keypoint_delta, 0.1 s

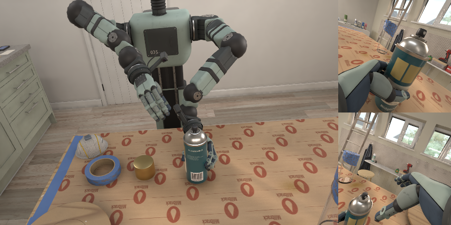R -38 337 542, 51 78 -36, -4 -40 -92, 81, tips 13 -11 103, 18 89 104, 4 89 105, -10 90 102. L 30 509 527, -42 30 -85, -89 0 45, 57, tips 13 -5 104, 18 -73 105, 4 -75 105, -10 -76 102. Camera 579, -5 54 84, 100 9 0

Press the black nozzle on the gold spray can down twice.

R533501495487508493500497498t500500500i500500500m500500500r500499500 L501502500512499493486500506t501466493i499519498m500511499r500506500
